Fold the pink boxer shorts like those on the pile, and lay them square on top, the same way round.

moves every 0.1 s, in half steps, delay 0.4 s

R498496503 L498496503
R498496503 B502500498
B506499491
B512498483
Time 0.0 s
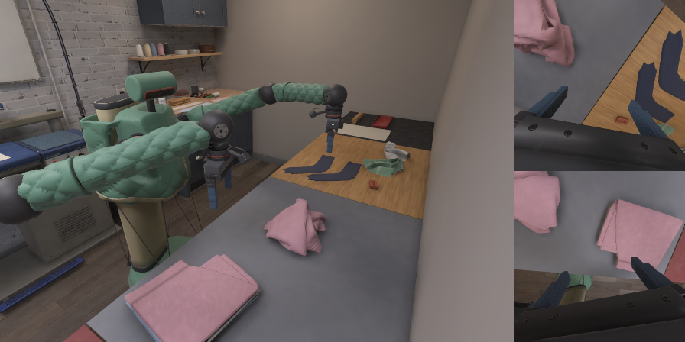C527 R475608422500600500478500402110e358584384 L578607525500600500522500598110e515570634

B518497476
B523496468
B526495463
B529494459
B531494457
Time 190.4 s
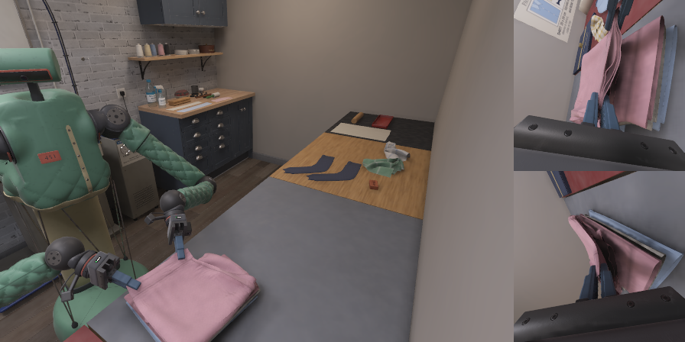C527 R422651377591538482468590528007e259681365 L444652402531538413468591528007e430680565

R488514512499500497500 L488512512
R486514512 L487512511498500499500
R486514512498500499500 L487514511
R486514512497500498500 L487514511498500499500
R487514513 L487514511497500498500
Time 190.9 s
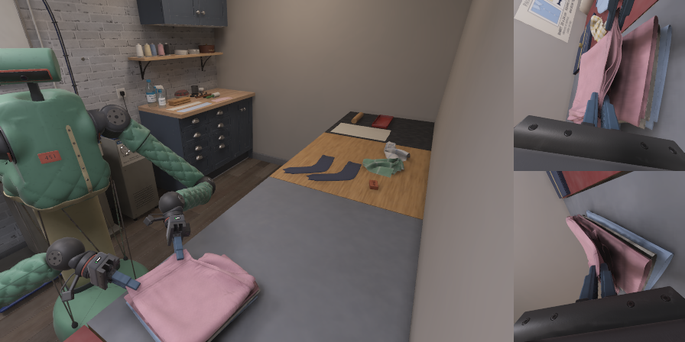C527 R421653378591538481468591527007e257682367 L442653403532537413469591527007e428682567

R489510510499500497500 L488512512
R491508506 L492508509
R492506505498500499500 L494504506
L496502502
hold
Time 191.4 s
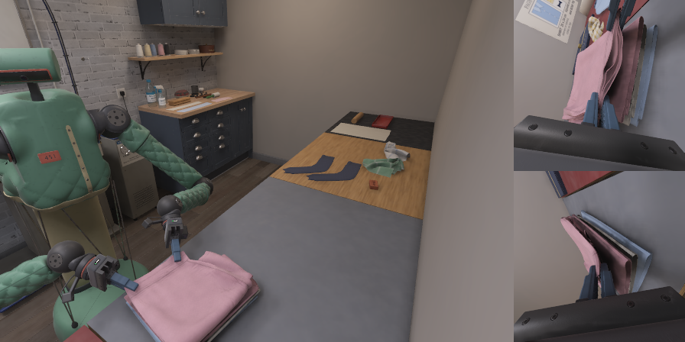C527 R417658381592535481470592526007e253686370 L439658406532535412470592525007e424685571

hold
hold
hold
hold
hold
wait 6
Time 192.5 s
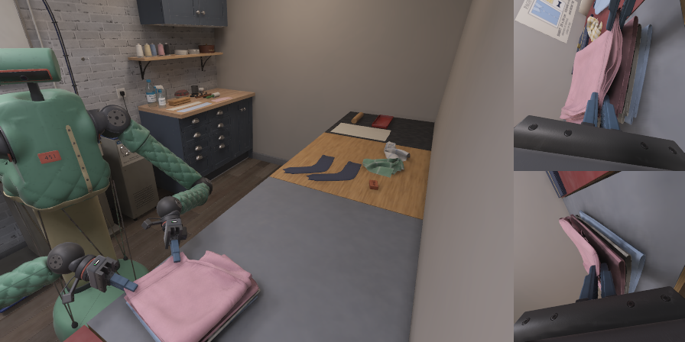C527 R416660382592534480471592525007e251687371 L438660407532535412470592525007e423686573

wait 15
R500498500500500500513 L500496500499500497513
R501498498502500501500
L500496500
hold
hold
R496498502
R488498504 L495498509
R480498509 L490498517
R477498512 L485498521
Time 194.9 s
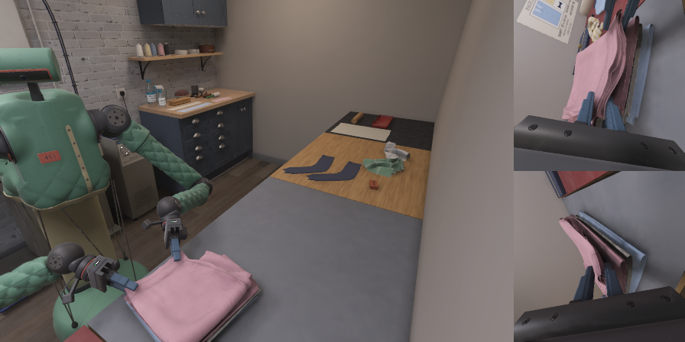C527 R416660382592535481471592526019e251687371 L438659407533534412471592525020e423686573

R474498512 L483498525
R470496510 L483496527503500502500
R466494510502500504500 L481494531
R464492513504500505500 L480492532502500504500
R465490511502500504500 L483490532504500505500
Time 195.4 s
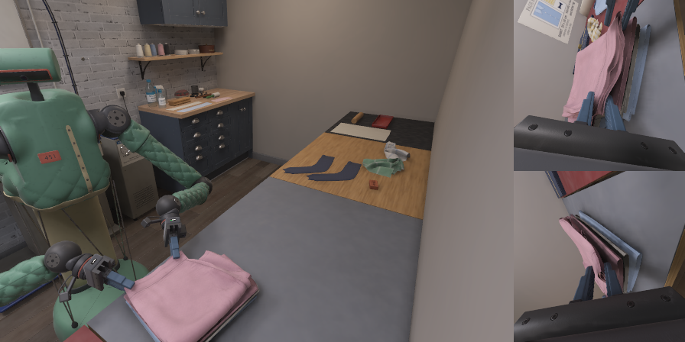C527 R413659383592535481471592526020e248687371 L436659410533534412471593525020e422687575

R470484507502500504500 L490484529504500505500
R476478502504500505500 L494478525504500505500
R478474501506500506500 L498474522506500506500
R478476498506500506500 L498476522506500506500
R478474498506500506500 L495474523504500505500
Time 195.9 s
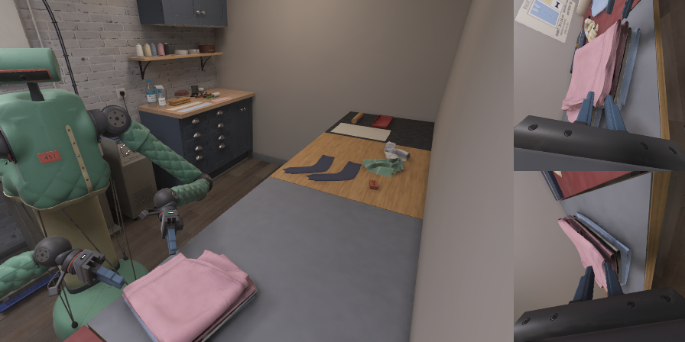C527 R404658386591538481468591528020e242686370 L432658418532537413468591527020e422685582

R479476499504500505500 L495476520504500505500
R487484502502500504500 L497484512
hold
hold
hold
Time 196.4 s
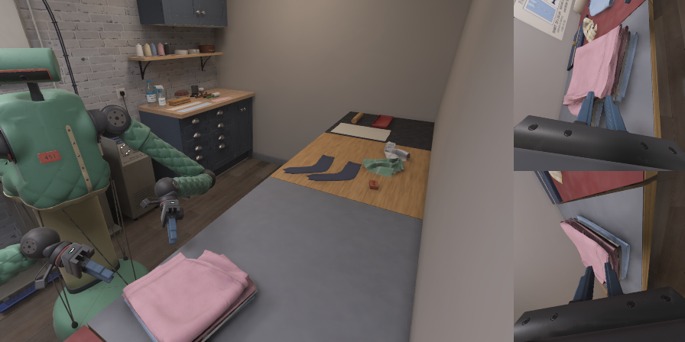C527 R398652386589543483463587532020e239681366 L431652424530543415464588531020e426680585

R495486501502500501506 L500486504503500502506
R493472500504500505520 L501472510506502506519
R491454499508500510500 L507454516508502510500
R491440499511500513526 L509442520512500514526
R490428497512498514500 L511430521514500516500
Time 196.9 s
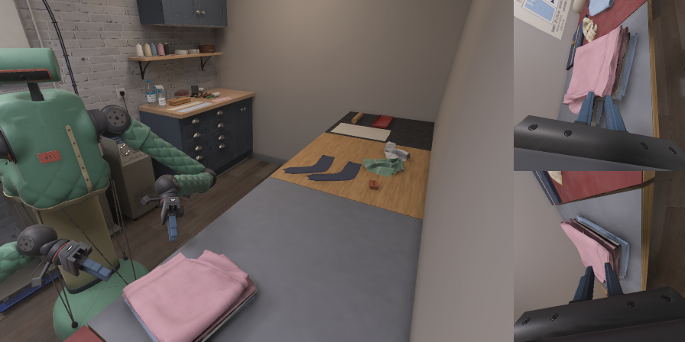C527 R397651386588545484462586533020e239680365 L431651425529544415462587532020e427679586

R491424495514498516514 L510426518516500517514
R491422495516500517500 L510422515515500518500
R491424495513500517512 L509424512514500516512
R495422492513500517500 L513422510514500516500
R501420491514500516513 L516420508514500516513
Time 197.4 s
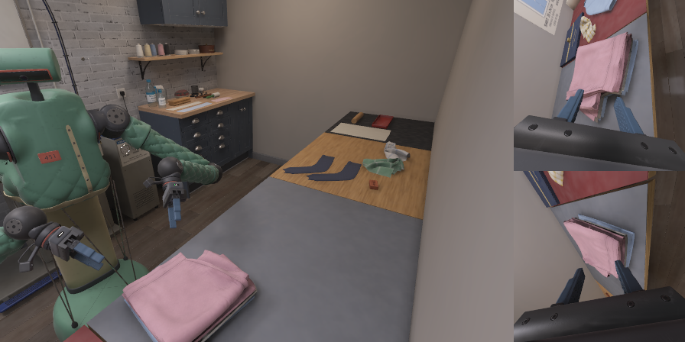C527 R395636385583555489453578540066e246671357 L434637430523556420453578541065e436669583

R505424489514500516500 L518424504514500516500
R506422487514500516511 L518422501514500516511
R508426486512500514500e565454486 L520426498512500514500
R510434487512500512504e561460493 L518432497511500513504
R508450491508500510500e544468494 L514448497508500510500
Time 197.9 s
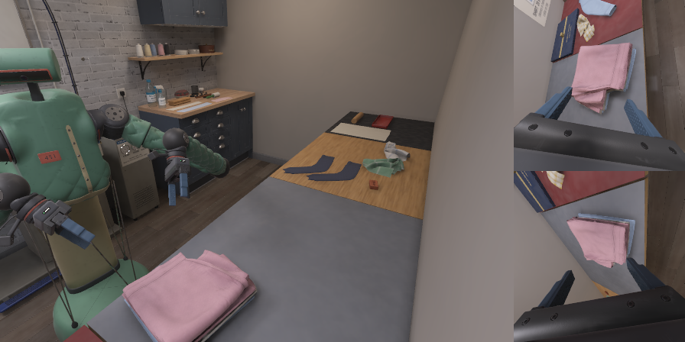C527 R395616382573569497442564550095e262657348 L438616432513569429442564551095e448654572

R503466495506500506500e530480497 L508466498506500506500
R501480498 L502482501
R498492499500500500500 L499492502
hold
hold
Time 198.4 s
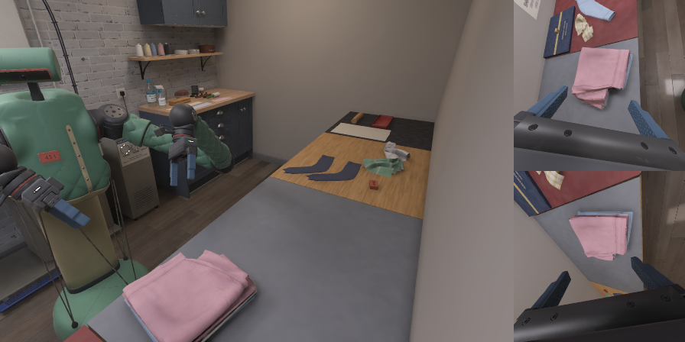C527 R397600379564577505435551556110e277644343 L443600431504577436435551557110e455641560

hold
hold
L498498499
L498500499
hold
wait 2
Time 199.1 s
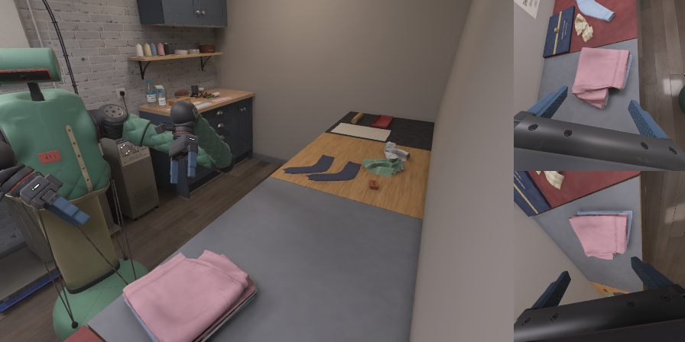C527 R398598379564577505435550556110e278642343 L444598431504577437435550557110e456639558

R510498495501500503497 L507498492502500501497
R526502488503500507489 L517502480505500503489
R545508483505500508500 L531508465508500507500e499500455
R560514475505502510491 L541512452509500508491e499500443
R567518471506502513500 L545518445511498509500
